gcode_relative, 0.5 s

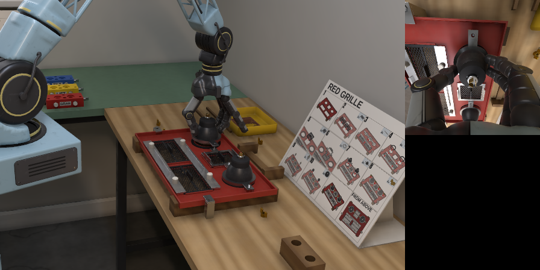R 694 68 53, 0 -1 -100, 95 -31 0, 60, tips 0 -43 175, 30 33 178, 0 40 178, -30 108 171. Camera -332 -1118 728, 59 70 -41, 78 -62 6

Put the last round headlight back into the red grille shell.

G91 G1 X0.2 Y0.2 Z-13.3 A0.0 B0.0 C0.0 S44.7
